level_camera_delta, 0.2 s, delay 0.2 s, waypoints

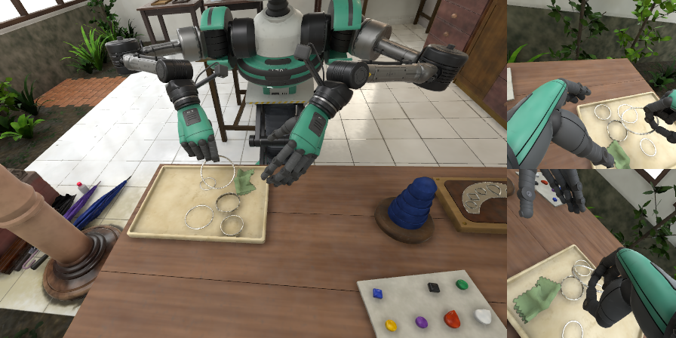R -129 382 430, 13 99 -5, 28 -8 -96, 0, tips 17 39 106, 19 51 108, 6 45 63, -10 43 56, -22 42 51. L 6 339 382, -70 70 14, 13 -7 99, 96, tips 15 12 123, 21 -106 124, 4 -106 125, -12 -107 122, -28 -104 102. Base. Camera 515, -6 70 71, 100 9 0

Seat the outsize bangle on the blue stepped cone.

R540490480489444475501t503517489i504483486m500500500r500500500l500500500 L502504500502500508500t500499500i500501500m500500500r500500500l500500500 B500500500
